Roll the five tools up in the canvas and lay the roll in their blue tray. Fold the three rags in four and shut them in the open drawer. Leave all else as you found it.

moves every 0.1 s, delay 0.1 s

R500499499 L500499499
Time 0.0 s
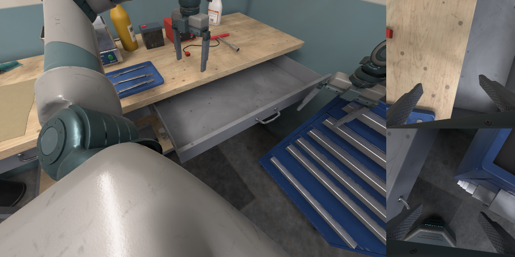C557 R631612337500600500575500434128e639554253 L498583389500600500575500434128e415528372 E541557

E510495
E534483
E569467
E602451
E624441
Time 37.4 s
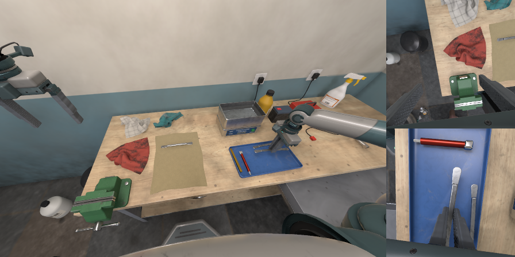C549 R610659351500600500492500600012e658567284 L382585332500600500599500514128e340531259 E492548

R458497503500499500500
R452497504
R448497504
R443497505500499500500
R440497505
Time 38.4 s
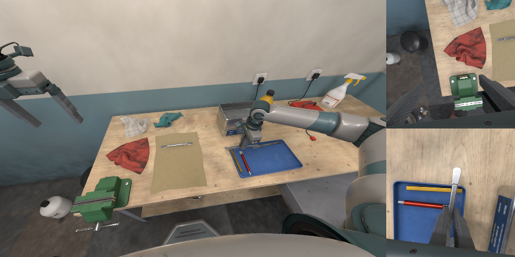C549 R567658355500600500490500599012e639578312 L382585332500600500599500514128e340531259 E492548

R429498506500499500500
R430498506
R430498505501498501500
R432498505e442509534
R434498505
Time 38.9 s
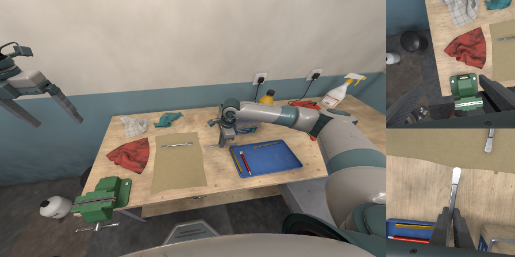C549 R538658358500600499488501599012e617585329 L382585332500600500599500514128e340531259 E492548

R437498505
R440498504500499500500
R444498503
R448498503
R453499503
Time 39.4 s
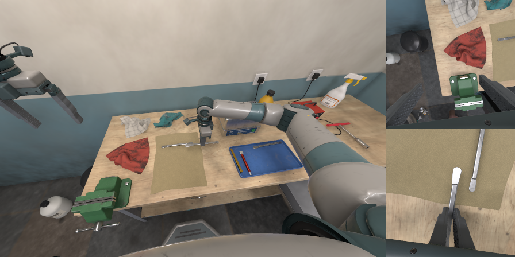C549 R511658361500600499487501599012e594588340 L382586332500600500599500514128e340531258 E492548

R458499503
R463500502
R468501502
R471505501
R472509501
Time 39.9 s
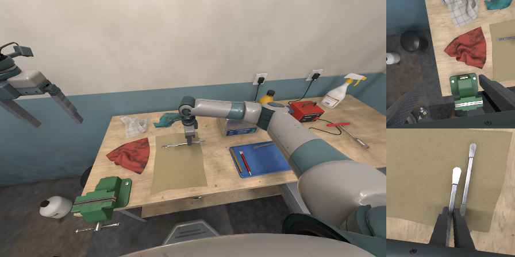C549 R495658362501600499487501599012e577590345 L382586332500600500599500514128e341531258 E492548

R473513501
R475515501
R477516501
R480516500
R484513500
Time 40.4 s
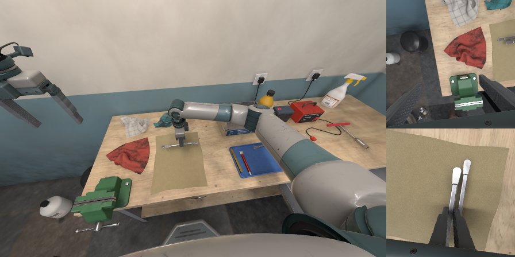C549 R483663363500600499487501599012e565593345 L382586332500600500599500514128e341531258 E492548

R488510500
R493505500
hold
hold
R501499499
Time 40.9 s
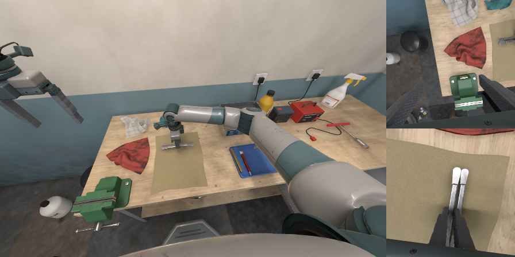C549 R477668363500600500486500599012e560595344 L382586332500600500599500514128e341531258 E492548

hold
hold
hold
hold
R503498499
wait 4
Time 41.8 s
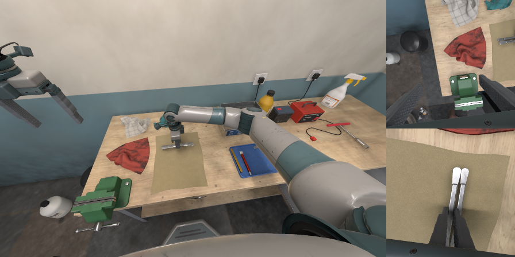C549 R477668363500600500487500599012e560595344 L382586332500600500599500514128e341531258 E492548

R501500499
R501502499e497498501
R501504499
R501505500
R501505499
R501505499
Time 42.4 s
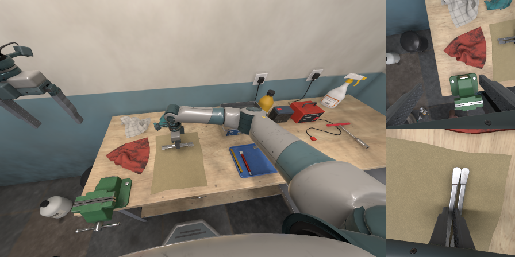C549 R477670363500600500487500599012e560595344 L382586332500600500599500514128e341531258 E492548

R501504499
R501499499
hold
hold
hold
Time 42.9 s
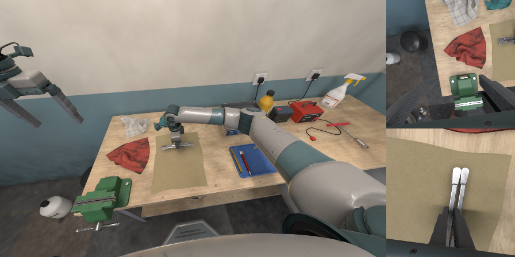C549 R477670364500600500487500599012e560595344 L382586332500600500599500514128e341531259 E492548

hold
hold
R501498499
R501498499500500500510
R501498499500500500507
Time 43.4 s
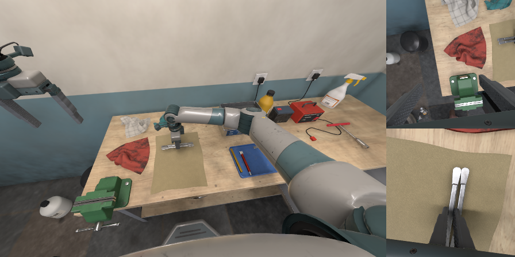C549 R477670364500600500487500599012e560595344 L382586332500600500599500514128e341531259 E492548

hold
hold
hold
hold
R502493499
R502486499
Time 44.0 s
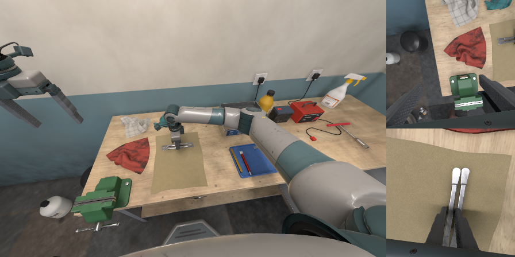C549 R477670363500600500486500599019e560595344 L382586332500600500599500514128e341531259 E492548

R502479499
R502476498
R502477497
R504479497
R510483497
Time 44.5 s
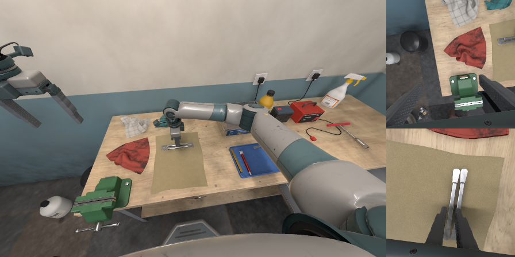C549 R478662363500600500487500599019e561592345 L382586332500600500599500514128e341531259 E492548

R517486496
R529489494
R538490492500499500500
R549491490
R556491489
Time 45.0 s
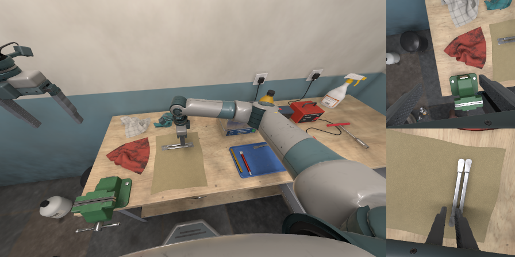C549 R487657361500600500486500599019e569590346 L382586332500600500599500514128e341531259 E492548

R564492489
R568493490499499500503e564491486
R571494490
R573494491
R572495493
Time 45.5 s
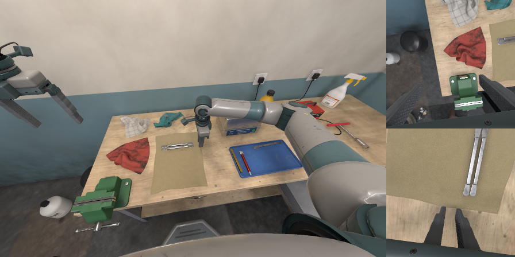C549 R513654357500600500485500599022e594587341 L382586332500600500599500514128e340531258 E492548

R571496495500499500500
R567497498
R563498500
R561499502
R561500503499499499500
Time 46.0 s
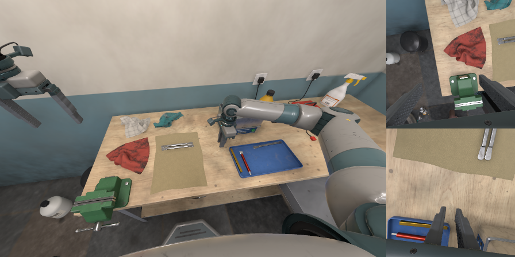C549 R541652356499600501484499599022e620583329 L382585332500600500599500514128e340531259 E492548

R562500504
R563500505e538484468
R564500506500499500500
R564501506
R563501506500499500500
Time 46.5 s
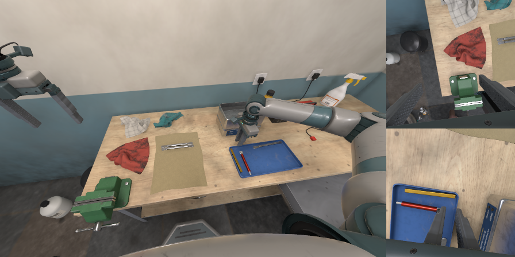C549 R567653359500600500482500598022e637577315 L382585332500600500599500514128e340531259 E492548

R562502506
R560501506501499499500
R556502506
R552502505
R548503505500499500503
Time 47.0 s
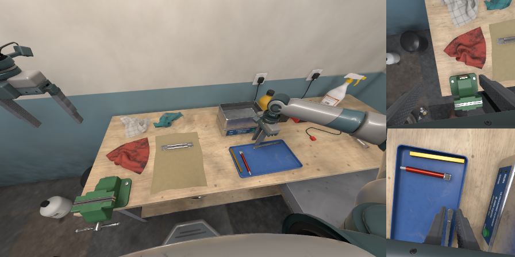C549 R592654361500600500481500598022e648572301 L382585332500600500599500514128e340531259 E492548

R543503505
R538504504
R533507504
R530510504
R527513503
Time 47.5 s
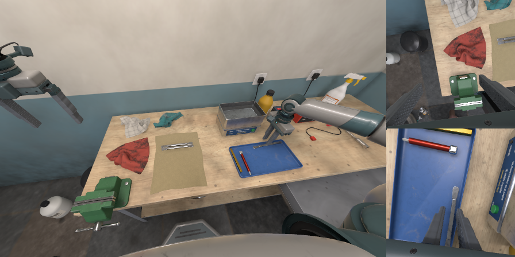C549 R608656364499600500480500598025e653570294 L382585332500600500599500514128e340531259 E492548

R524514503
R520514502
R516512502
R510507501e499499502
hold
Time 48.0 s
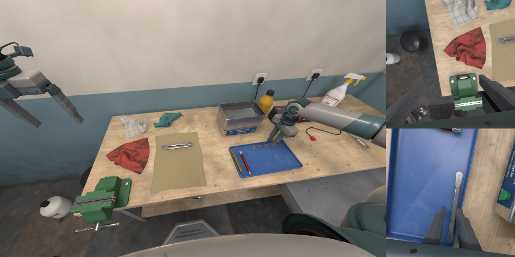C549 R617662365499600500480500598025e654571292 L382585332500600500599500514128e340531259 E492548

hold
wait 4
R499499499
R498499499
hold
hold
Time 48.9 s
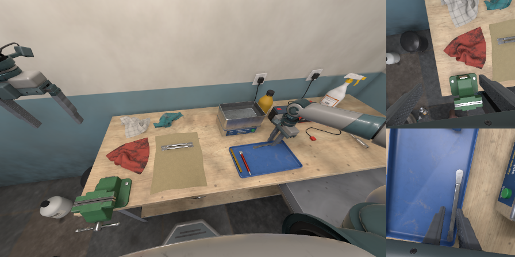C549 R618663365500600500480500598025e654570292 L382586332500600500599500514128e340531259 E492548

hold
R500505496
R501510494500499500500
R501515493
R502514493500498500500
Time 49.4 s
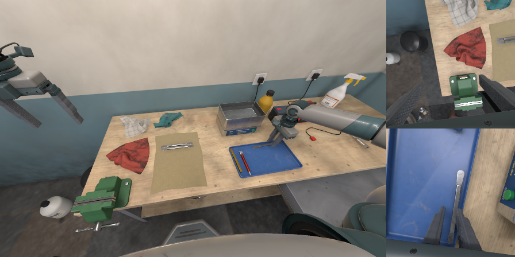C549 R618665364500600500480500598025e654571292 L382586332500600500599500514128e340531259 E492548

R501510495
hold
hold
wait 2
R500500499
R500501499
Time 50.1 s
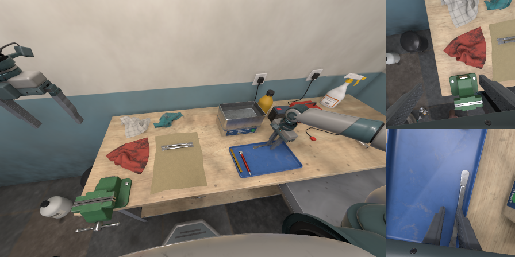C549 R618668363500600500478500598025e654572291 L382586332500600500599500514128e340531259 E492548

R500503499
R500505499
R500505499
R499505499
R500499499
